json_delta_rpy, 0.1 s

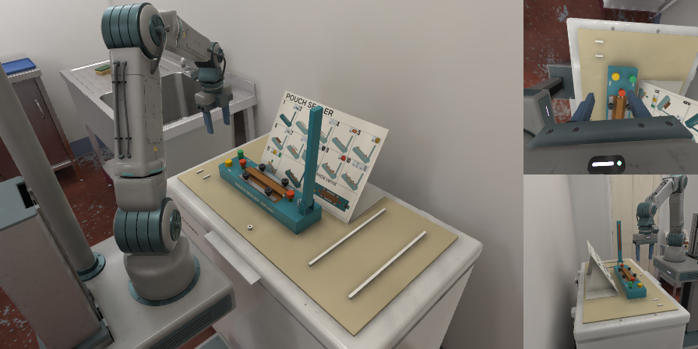R 433 315 226, 1 0 -100, 99 16 1, 60. Base. Camera -73 -601 764, 48 66 -58, 78 -62 -6

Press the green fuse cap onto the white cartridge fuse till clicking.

{"done": true}
